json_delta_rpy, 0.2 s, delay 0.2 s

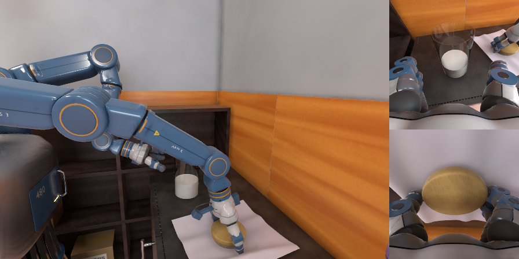R 692 -200 28, 25 0 -97, 0 100 0, 97, tips 0 -61 116, 16 59 117, -16 58 117. L 531 75 151, 92 -13 -37, -14 -99 0, 115, tips 0 72 116, 15 -71 117, -15 -70 117. Camera 468 -641 429, 26 94 -22, 96 -27 0

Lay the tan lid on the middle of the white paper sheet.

{"right": {"position": {"x": 0.5, "y": -0.1, "z": 4.7}, "grip": 1.00}}
